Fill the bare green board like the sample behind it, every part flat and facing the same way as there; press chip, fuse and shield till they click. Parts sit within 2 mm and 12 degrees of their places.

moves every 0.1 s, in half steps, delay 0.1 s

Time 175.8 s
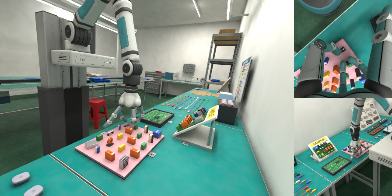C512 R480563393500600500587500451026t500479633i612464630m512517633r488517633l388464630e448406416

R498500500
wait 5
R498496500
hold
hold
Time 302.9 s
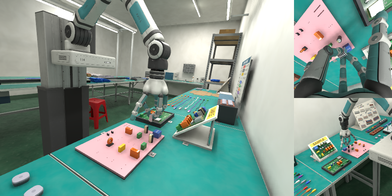C512 R507544380500600499587500451013t500485647i604467637m508511647r492512646l402468640e449406417

R532498590
R532500590
R534506590
R534516588
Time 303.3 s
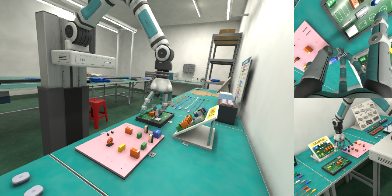C512 R515544400500600499587500451013t500485647i604467637m508511647r492512646l402468640e453404427

R531526582
R526532573t500506497m499496498r499496499
R518534552
R509534531
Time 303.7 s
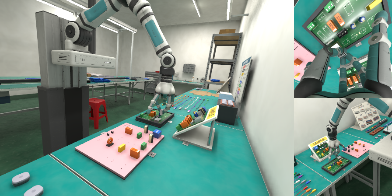C512 R522551418500600499587500451013t500485647i604467637m508511647r491512647l402468640e460408436

R503524512
R500514504
R498504500
hold
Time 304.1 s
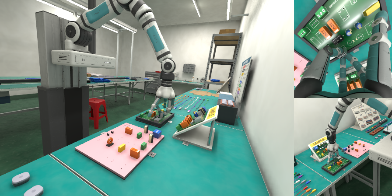C512 R523556421500600500587500451013t500485647i604467637m508511647r491512647l402468640e463412437

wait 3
R496498498
hold
R496498498
hold
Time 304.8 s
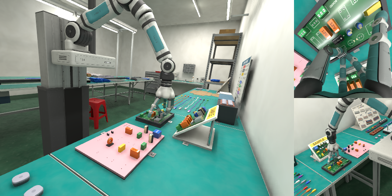C512 R523556420500600500587500451013t500485647i604467637m508511647r491512647l402468640e463412437

Rm501496499
hold
R498500500500500502500
R498502500500500504500
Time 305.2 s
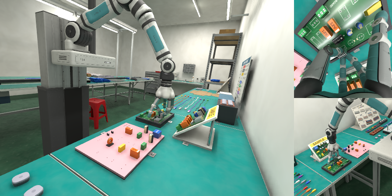C512 R523556420500600500587500451013t500485647i604467637m508512647r491512647l402468640e463412437

R498504500
R498504500
R498502500
R498502500
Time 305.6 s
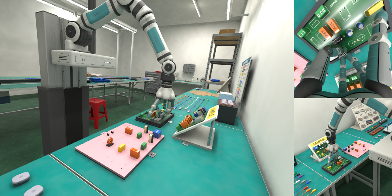C512 R523557420498600500587501451013t500485647i604467637m508512647r491512647l402468640e464414437

R498504500
R498504500
hold
hold
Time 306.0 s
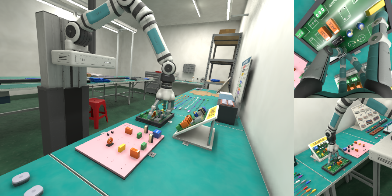C512 R523558420498600499587501451013t500485647i604467637m508511647r491512647l402468640e464414437

Rt500505498m500497499r500498499
Rt500502499m500499499r500499499
Rt500499500i501500500m500501500r499500500
Rm501501500r499501500
Rt500499500
Rt500499500m502501500r499501500
Rt500497500i499500501m502502500r498503500
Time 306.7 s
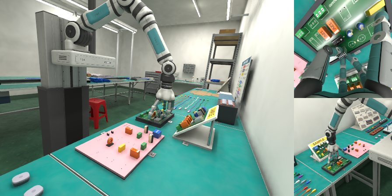C512 R523558421498600499587501451016t500483647i604467637m509513647r490513647l402468640e464414437

Rt500497500i498500502m502503500
Ri502499498m502503500l496499497
Ri506498495m501502500l491497494
Rt500500499i507498494l488497492
Ri507498494l490497492
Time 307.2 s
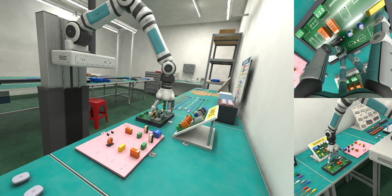C512 R523558421498600499587501451022t500481647i605466636m511516647r489515647l399467638e464414437

Rl494498495
Ri503499497m500499500l497499497
Ri502499498l498499498
Rt500499500m501500500r500501500l496499496
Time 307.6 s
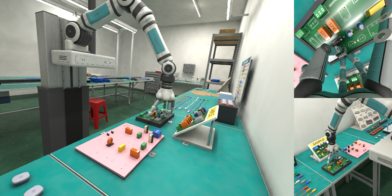C512 R523558420498600499587501451022t500481646i612464630m511516647r489515647l391464632e464414437

R498486500500500498500
R496470498500498496500
R487452488500488496500l497499498
R478442477500474498500
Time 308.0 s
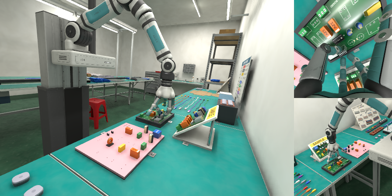C512 R523554420500600500588500452024t500480646i613463629m512516647r489516647l390464632e463412437

R462454459502456500500l497499497
R446472444502440502500
R435486430500430500500
R432494424498428500500
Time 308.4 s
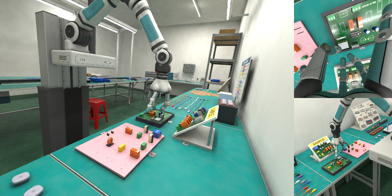C512 R514546410500600500599500488024t500480646i613463629m512516647r489516647l387463629e455404433

R428498423498428500500
R428500423500428500500
R428508423500428502500
R430518424498428502500
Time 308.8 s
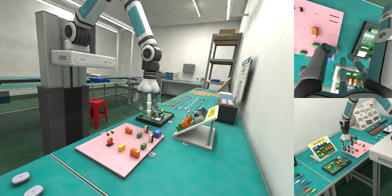C512 R498546393500600501591499542024t500480646i613463629m512516647r489516647l387463629e448400424

R436532428498430500500
R441542437500434500500
R457538455500448500500
R473524473498466500500
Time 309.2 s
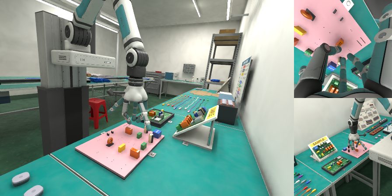C512 R485554378500600501558499581024t500480646i613463629m512516647r489516647l387463629e444404413

R487510488498484500500
hold
hold
hold
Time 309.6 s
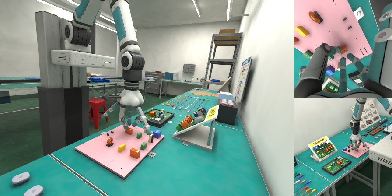C512 R483556376500600500549499587024t500480646i613463629m512516647r489516647l387463629e443406410

hold
R498510500
R498520500
R498520500
R498516500
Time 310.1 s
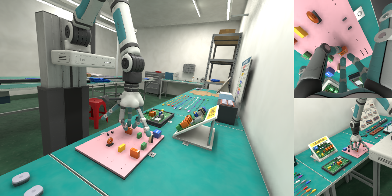C512 R483559376500600500549500587024t500480646i613463629m512516647r489516647l387463629e444408409

hold
hold
hold
hold
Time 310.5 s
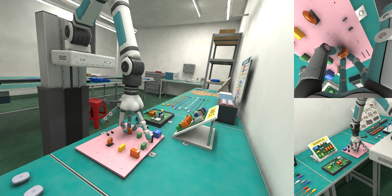C512 R483561376500600500549500587024t500480646i613463629m512516647r489516647l387463629e445409408

Rt500503500m497497500r502497500
Rt500504500m496496500r503496500
Rt500504500m496495499r503496500
Rt500504500m497496499r503495499
Rt500501500m499498499r501499499
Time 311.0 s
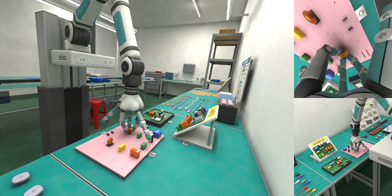C512 R483561376500600500549500587015t500484646i613463629m509512647r491513647l387463629e445409408

Rt500504498i497501503m498496498r502497498l503501503
Ri494502505l506502505
Rt500504498m497496498r502497499
Ri494502505l506502505
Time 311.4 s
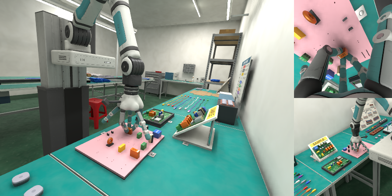C512 R483561376500600500549500587012t500485646i609464632m508511646r492511646l391465632e445409408

Ri494502505l506502505
Ri494502505l506502505
R498492502m498497498l506502504
R498478502i498501501l503501502
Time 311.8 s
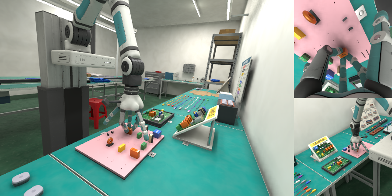C512 R483561376500600500549500587012t500485646i603467638m507511646r493511646l397467638e445409408

R500460504500508500500
R503442508500524500500l502501501
R506440519500548500500i497501501
R511454529500574500500
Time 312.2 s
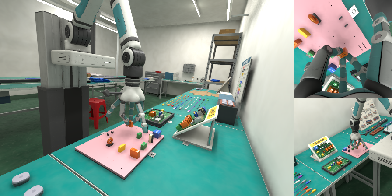C512 R483551377501600500560500580012t500485646i601467639m507511646r493511646l401468640e442403412

R516474538500588500500
R519490542500592500500
R519498546502592500500
R517498544502592500500
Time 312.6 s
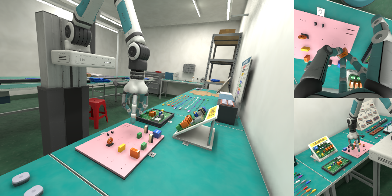C512 R487547386500600499597500525012t500485646i598468640m507511646r493511646l402469640e442398418

R517498544500592500500
R517498544500592500500
R517498544500590498500
R517498544500590498500
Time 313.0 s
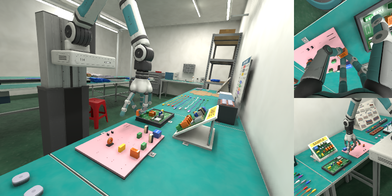C512 R491546396500600499590500456012t500485646i598468640m507511646r493511646l402469640e445397423

R517498544502592498500
R517500544502592500500i500500501m499497499r501497498l501500500
R517502544500592500500
R517508544500592498500
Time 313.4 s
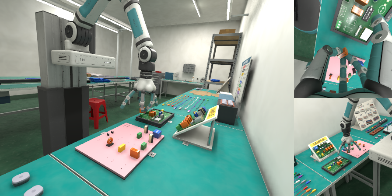C512 R496547406499600500541500409012t500485646i598468640m508511646r493511646l403469641e447397429

R517518542500592498500
R516528540502588500500
R512534532502580500500
R507534523500566498500
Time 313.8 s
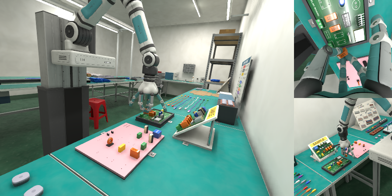C512 R500552415499600500474500403011t500485646i598468641m508511647r492511646l403469640e452400433

R503526512500538498500
R500514504500514500500
hold
R498498500500500498500
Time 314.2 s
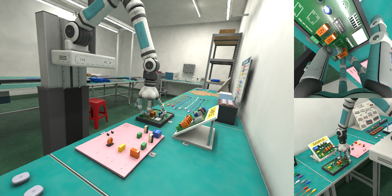C512 R501557417499600500451500413011t500485646i598468641m508511647r492511646l403469640e456404434

hold
hold
R498502498503500494500
R496504496505500491500
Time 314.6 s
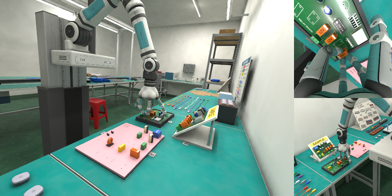C512 R501557418501600500451501413011t500485646i598468641m508511647r492511646l403469640e456404434

R494504495503500492500
R496504498
R498504500
R498504500
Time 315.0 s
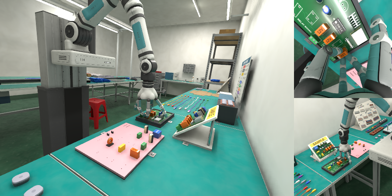C512 R501559417505600502451504413011t500485646i598468641m508511647r492511646l403469640e455404432

R498504500
R498504500
Rr500498499
hold
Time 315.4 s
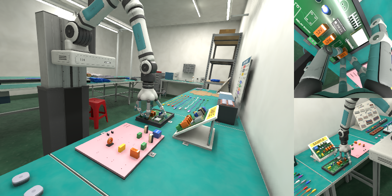C512 R501560417505600502451504413011t500485646i598468641m508511647r492511646l403469640e456405432

hold
Rt500502499m500498499r500499500
Rt500499500m500499500r501500500
Rm500501500r500501500
Rt500499500m501501500r499501500
Rt500499500m501501500
Rt500499500m501501500r499501500
